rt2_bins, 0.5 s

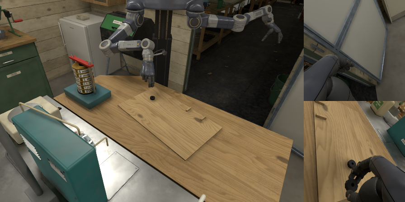R 499 -82 945, 0 0 -100, 100 8 0, 21, tips 16 30 124, 25 66 125, 6 65 125, -10 40 58, -21 39 53. L 5 856 1068, 0 0 -100, -27 -96 0, 96, tips 15 12 123, 21 -106 124, 4 -106 125, -13 -107 122, -28 -104 102. Base. Camera 1525 -70 1593, -79 0 -61, -2 100 2

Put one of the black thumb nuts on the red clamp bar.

0 131 49 181 128 128 144 240 128 128 128 128 128 128 128 128 128 127 129 127 127 129 127 128 128 128 128 128 128 0 128 128 128 128 128 128 128 128 128 128 128 128 128 128 128 128 128 128
